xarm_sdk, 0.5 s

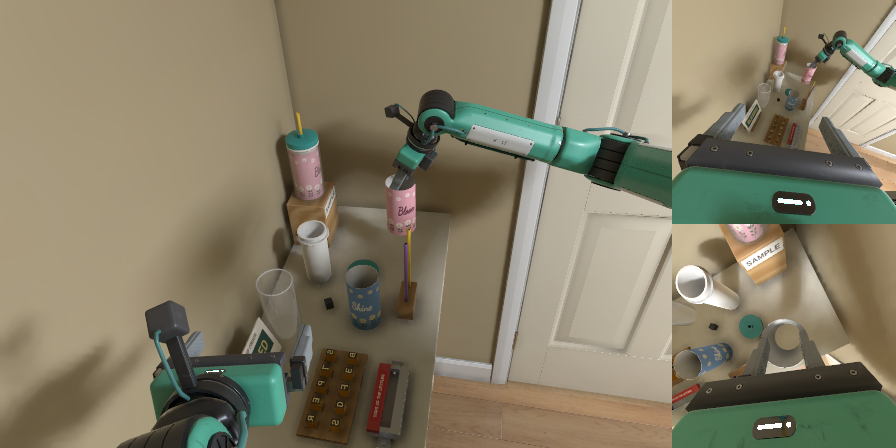R 628 -573 222, 39 -8 -92, -22 -98 0, 44. L 626 106 487, 25 -86 -45, -96 -29 3, 110. Base. Camera 385 386 926, 31 -71 -64, -94 -32 -10
right.set_servo_cartesian([628.2, -573.5, 222.5, -179.7, -23.7, -12.8])
right.set_gripper_position(342)
left.set_servo_cartesian([625.8, 106.0, 487.2, 175.9, -63.4, -69.2])
left.set_gripper_position(850)
base.move(0.0, 0.0, 0.0)

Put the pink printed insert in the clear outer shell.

right.set_servo_cartesian([680.3, -475.4, 284.7, -179.7, -23.9, -8.8])
right.set_gripper_position(352)
left.set_servo_cartesian([625.7, 106.3, 486.9, 175.9, -63.3, -69.3])
